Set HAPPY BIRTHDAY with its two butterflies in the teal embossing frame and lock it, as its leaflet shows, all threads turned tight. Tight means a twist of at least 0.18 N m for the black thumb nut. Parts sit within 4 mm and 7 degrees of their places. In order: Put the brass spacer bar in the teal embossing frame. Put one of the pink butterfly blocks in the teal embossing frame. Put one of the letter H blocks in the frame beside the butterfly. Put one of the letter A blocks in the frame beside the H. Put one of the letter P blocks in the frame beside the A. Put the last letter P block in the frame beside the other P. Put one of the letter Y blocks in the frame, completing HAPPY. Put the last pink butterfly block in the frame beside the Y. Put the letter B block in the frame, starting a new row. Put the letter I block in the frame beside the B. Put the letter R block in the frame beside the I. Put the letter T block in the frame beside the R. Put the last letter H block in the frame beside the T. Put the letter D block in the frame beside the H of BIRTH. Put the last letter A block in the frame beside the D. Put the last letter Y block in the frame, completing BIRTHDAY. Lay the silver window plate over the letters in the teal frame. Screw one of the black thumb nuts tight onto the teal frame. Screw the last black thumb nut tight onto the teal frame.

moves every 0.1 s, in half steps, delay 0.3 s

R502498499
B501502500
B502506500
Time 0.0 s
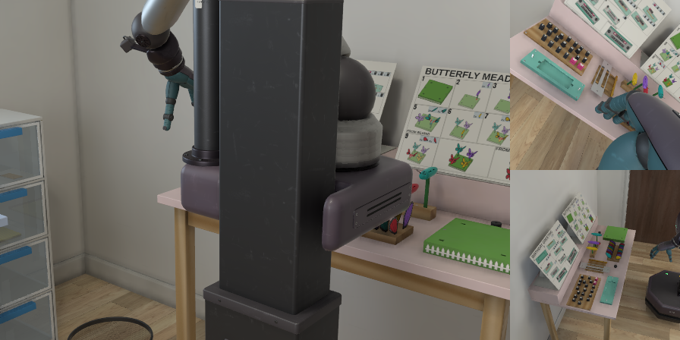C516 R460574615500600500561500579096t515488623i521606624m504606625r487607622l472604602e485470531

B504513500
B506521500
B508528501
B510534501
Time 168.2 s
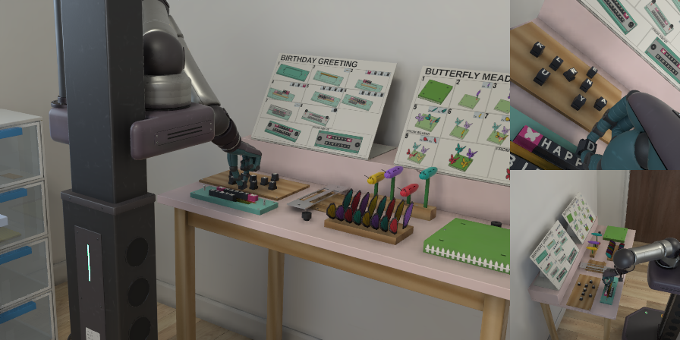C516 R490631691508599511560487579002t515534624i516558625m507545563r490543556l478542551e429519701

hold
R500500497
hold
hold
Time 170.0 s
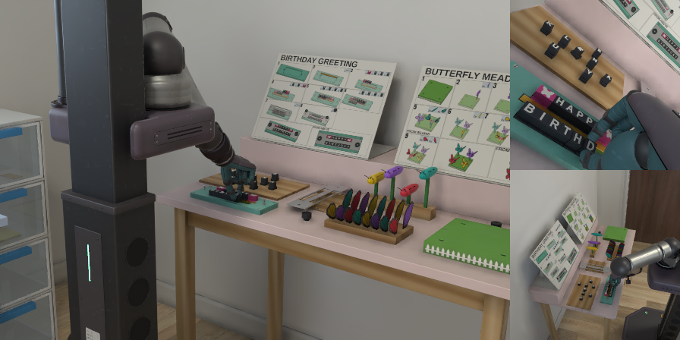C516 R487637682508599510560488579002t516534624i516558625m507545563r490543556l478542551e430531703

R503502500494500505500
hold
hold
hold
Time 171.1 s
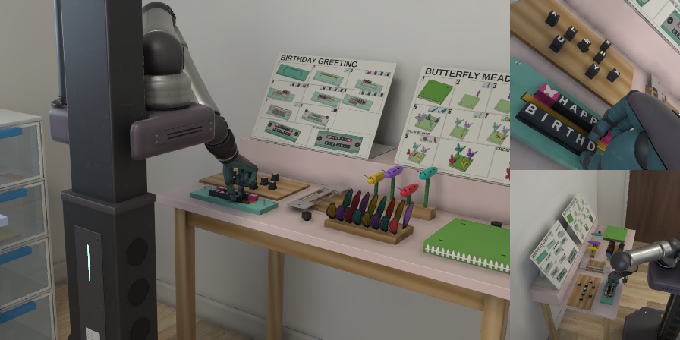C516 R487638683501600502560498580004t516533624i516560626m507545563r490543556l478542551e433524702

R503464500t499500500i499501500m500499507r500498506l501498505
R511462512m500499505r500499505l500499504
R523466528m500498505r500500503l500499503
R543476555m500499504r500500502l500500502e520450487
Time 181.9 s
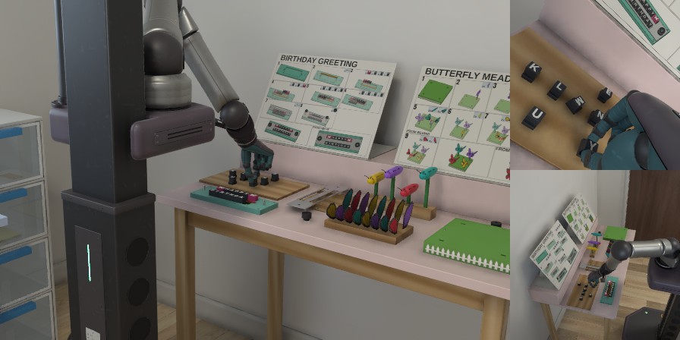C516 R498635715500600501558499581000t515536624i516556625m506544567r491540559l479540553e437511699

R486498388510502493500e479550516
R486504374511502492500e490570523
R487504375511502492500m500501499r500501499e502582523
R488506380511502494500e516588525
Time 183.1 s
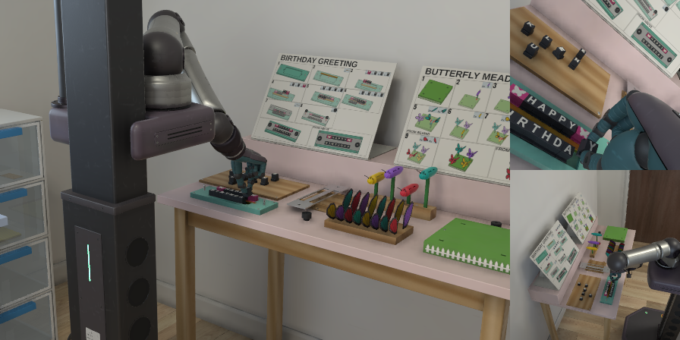C516 R494631678508599512560485579002t515534625i516558625m507545563r490542556l478542551e439530704

R500502497
R502512496498500501500
R505522496495498504500
R503524498
R500522500
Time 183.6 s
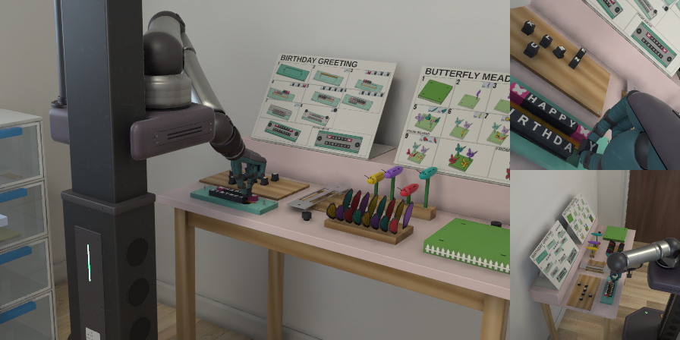C516 R494631677508599512560485579002t515534625i516558625m507545563r490542556l478542551e439530704

R497516500
R496514498
R498510497
R496508495
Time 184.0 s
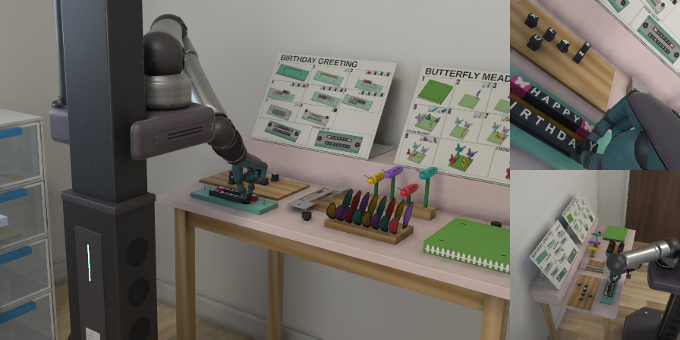C516 R494635677507599510560488579002t515534625i516558625m507545563r490542556l478542551e440532704

R500506497495500504500
R503506500489500508500e500480497
R505506504487500512500
R505506504484500512500
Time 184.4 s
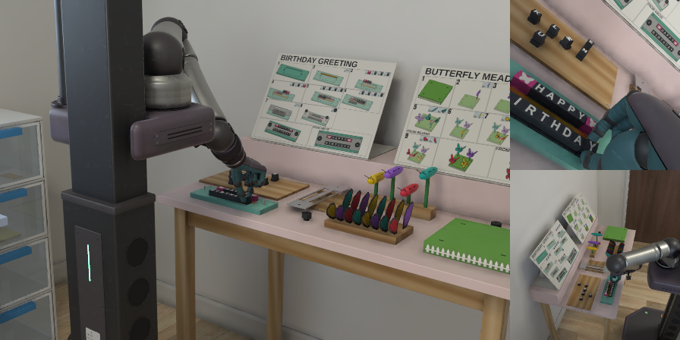C516 R494637677507599510560488579002t515534625i516558625m507545563r490542556l478542551e440534704

R504504502489500508500
hold
hold
hold
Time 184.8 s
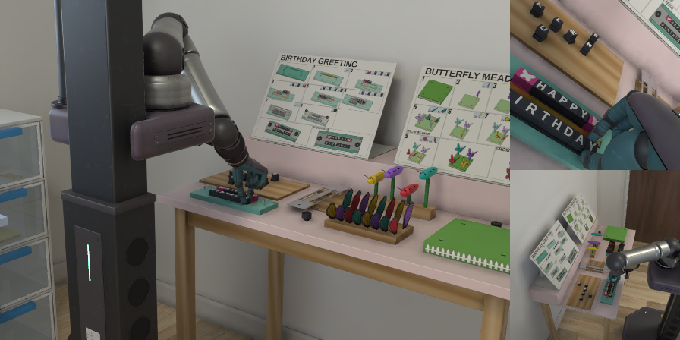C516 R494638677501600503560497580002t515534625i516558625m507545563r490542556l478542551e441530704

R500502497t501510497i501492498
Rt500503499i500497499
R501502494t500499500i500501500
R500498493t500497500i500503500
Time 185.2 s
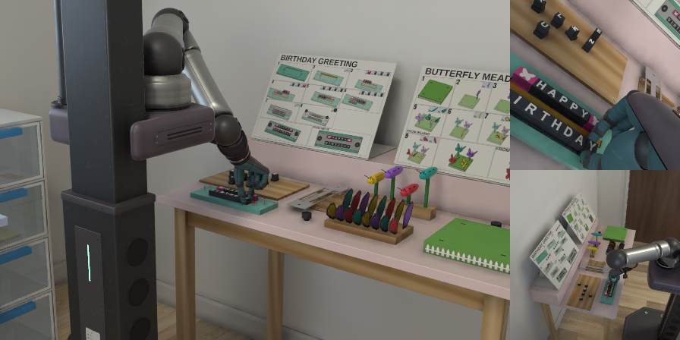C516 R494638678499600500560500580002t516534625i516558625m507545563r490542556l478542551e441528704

R498486494t500496500i500504500
R499468496
R499442498t500498500m500500501r500500501e483442490
R500422497m500501503r500498503l500499504e484420482
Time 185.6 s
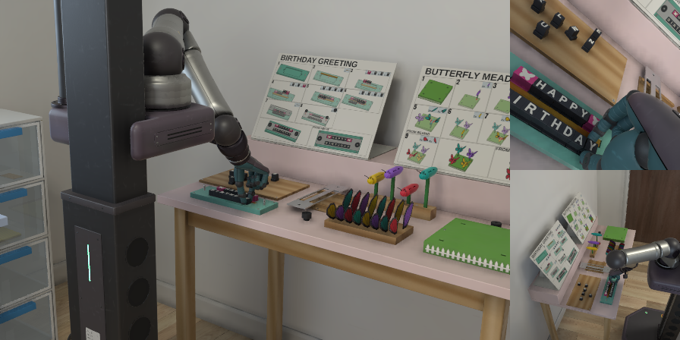C516 R494638677499600500560500580005t516533625i516560626m507545563r490542556l478542551e441528704

R500412497m500499506r500498506l500499503e478404477
R500410497m500498508r500499504l501498506e480396467
R500422497t500501500r500500503e482406466
R500438497m500500502r500500502l500500503e489424468
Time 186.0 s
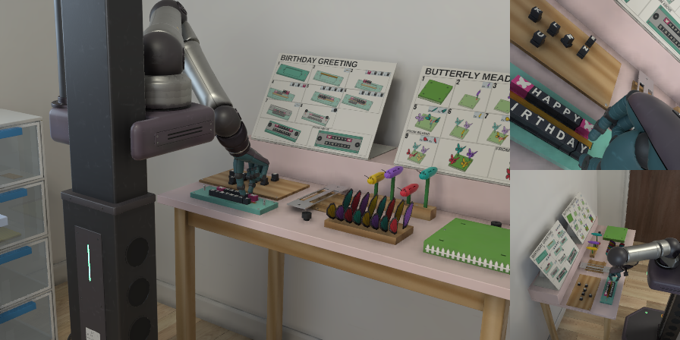C516 R494633677499600500560500580009t515530625i516563625m507545563r490542557l478541551e440521703

R500462497m500500502r500500502l500500502e492454479
Rr500500502
Rm500500502r500500502
Rm500500502r500500502
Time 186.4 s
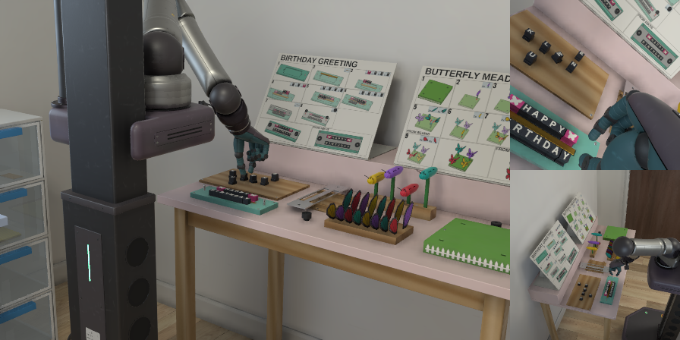C516 R494617677500600500560500580008t516530625i516563625m507544571r490540563l479539558e437505697

hold
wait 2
R500502500
R502506506503500500500e511502502
R502512513507500500500e524504505
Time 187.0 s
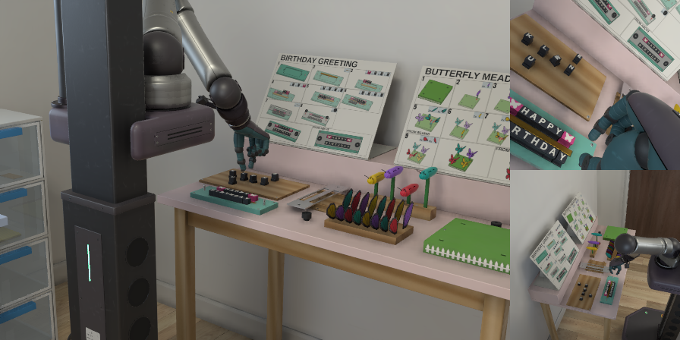C516 R494615677499600500560500580008t516530625i516563625m507543574r490540566l479539559e436502696

R504518519510500500500e538506507
R508524527514502499500e548510507
R508528534517502500500e558512507
R508532541522504499500e569514506
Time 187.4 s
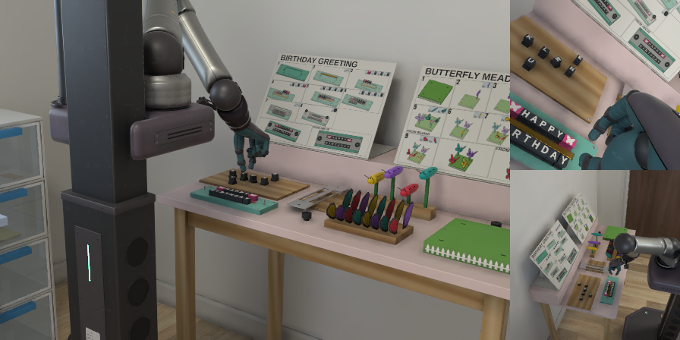C516 R494616679500600502560498580008t516530625i516563625m507543574r490540566l479539559e438502696

R512534546523508498500e580514503
R515536551528512497500e592518499
R519534553531516494500e604520495
R523532555531522492500e609522489
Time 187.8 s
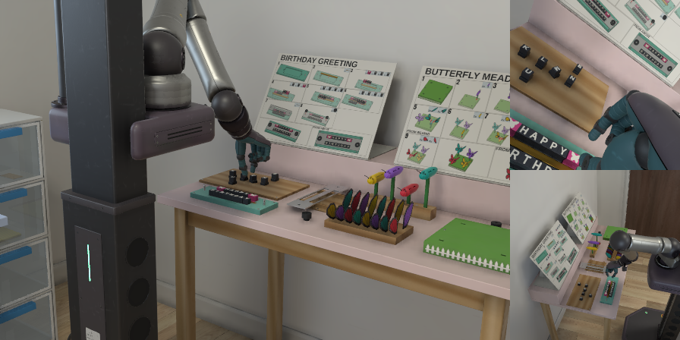C516 R495621685500599512561490579008t516530625i516563625m507543574r490540566l479539559e447504697

R529526556532528489500e613522481
R538520554533536488500e618524472
R546514548530544487500e623526461
R555508541528552487500e626528451
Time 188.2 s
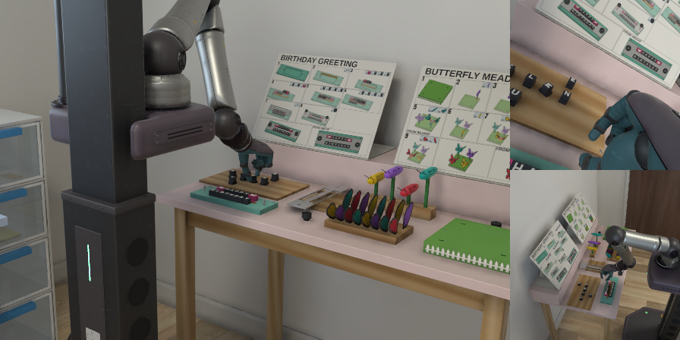C516 R499627695505596528568476569008t516530625i516563625m507543574r490540566l479539559e463507697

R559504533522556486500e626530441
R562504523516560488500e624534432
R565500517508564491500e620534423
R564498509502566496500e614536415
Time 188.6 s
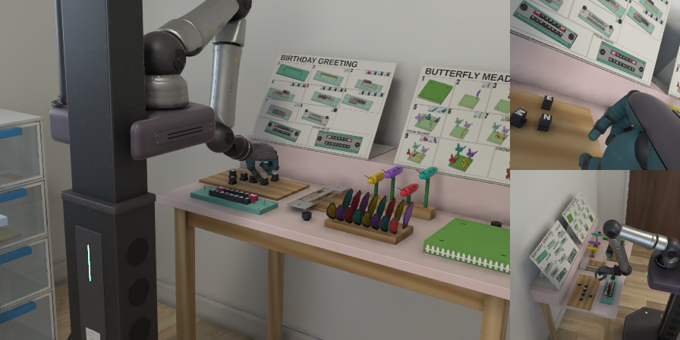C516 R507629704522589541580460545008t516530625i516563625m507543574r490540566l479539559e483511691

R564494502497566502500e608538407
R564492492493566510500e599540402
R565486487492566516500e591536395
R563480481490564523500e578536394
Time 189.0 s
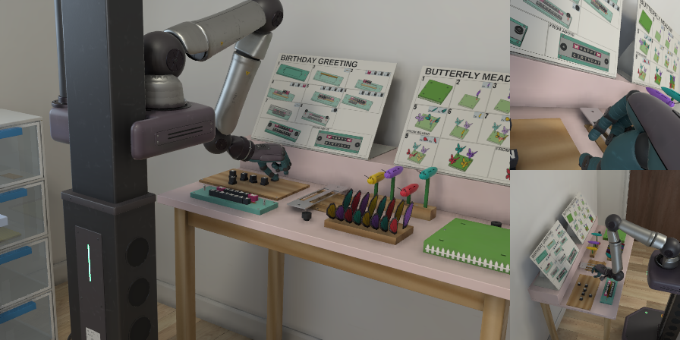C516 R517629707538585535587454516008t516530625i516563625m507543574r490540566l479539559e503517679

R559476476490560527500e568536394
R555472474491554532500e560534393
R552472473493548535500e551536397
R548470474496540535500e539530406
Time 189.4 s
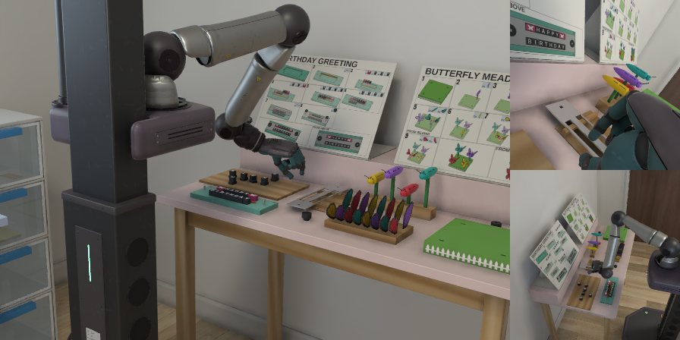C516 R528628705542590515590461483008t516530625i516563625m507543574r490540566l479539559e518523662

R545470477499534536500e531528412
R540470477501528534500e525526419
R536472478503524530500e519526431
R530474480502518526500e514522442
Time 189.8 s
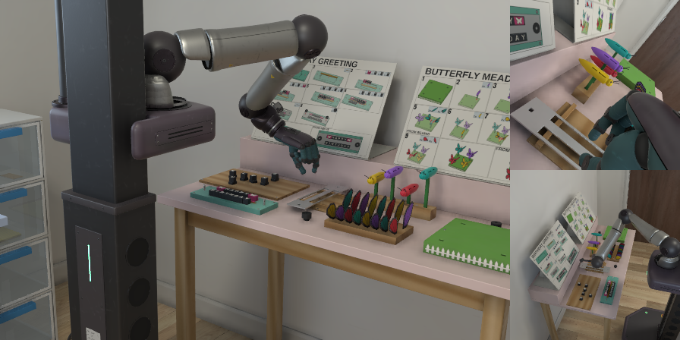C516 R537624700526597501588477458008t516530625i516563625m507543574r490540566l479539559e528529645

R525478484503514520500e510518453
R518482487502510516500e507514465
R511488492503508510500e503506478
Re502504489
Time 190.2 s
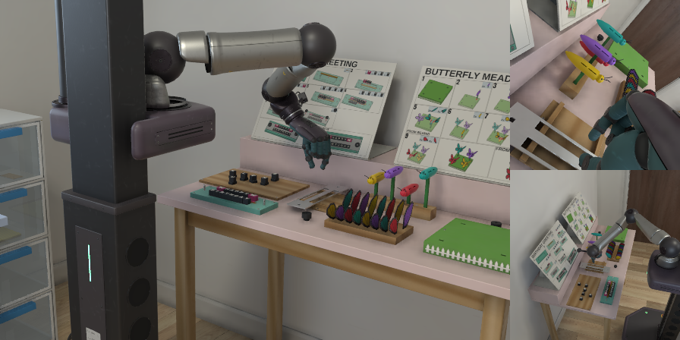C516 R543619696506600499583494444008t516530625i516563625m507543574r490540566l479539559e531532633

hold
hold
hold
hold
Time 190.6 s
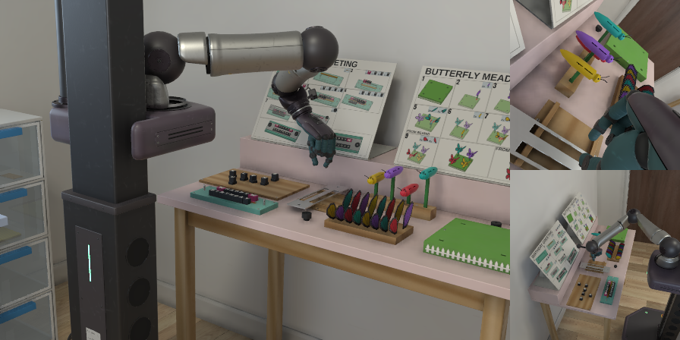C516 R545617695500600500580500441008t516530625i516563625m507543574r490540566l479539559e532534628

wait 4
Rt499499500i499502500
Rt499491501i500511502m499501509
Rt499476502i502525502m498509529
Rt500466500i506534500m497540547
Rt501468497i506527497m500558538
Rt501480496i506517496m502545517
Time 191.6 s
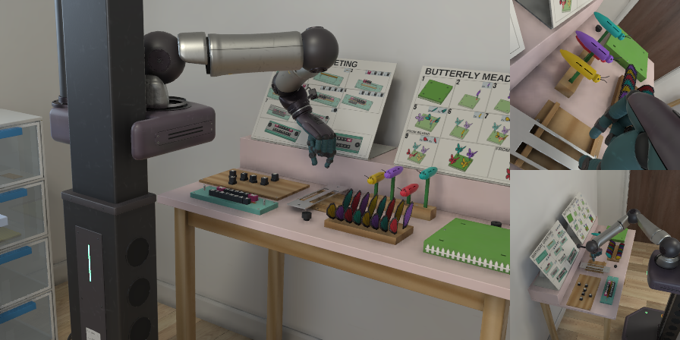C516 R545617695500600500580500441017t515525625i515571627m506543581r490540566l479539559e532534628

Rm502526502
Rm501510500
hold
hold
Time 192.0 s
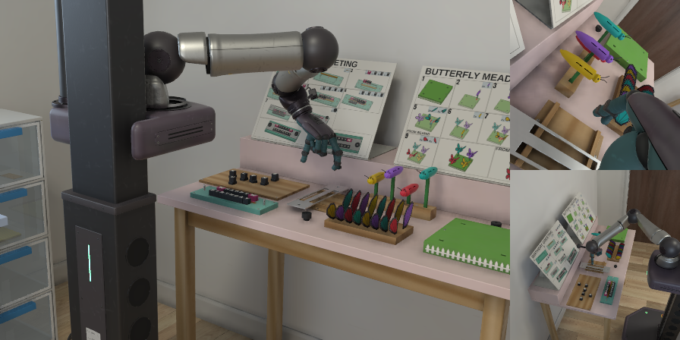C516 R545617695500600500580500441094t515490623i522600626m506598625r490540566l479539559e532534628

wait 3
R497528500499500498500t500513502i500496500m500493500
R496556501498498497500t500518502i500491500m500489500
R496580501496498495500m500489500
R496582501t500505500i501496498m500489500
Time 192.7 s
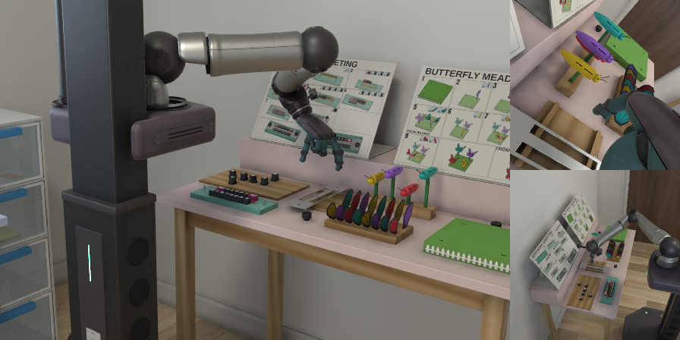C516 R545617695500600500580500440096t515488623i523601626m506605626r490540566l479539559e532534628

R496558501498500497500t500503500i501495499m500496500
R497530500i500497500m500495500
Ri500501500m500499500
R499500498t500506500i500499500m500497499r500500499l500500499
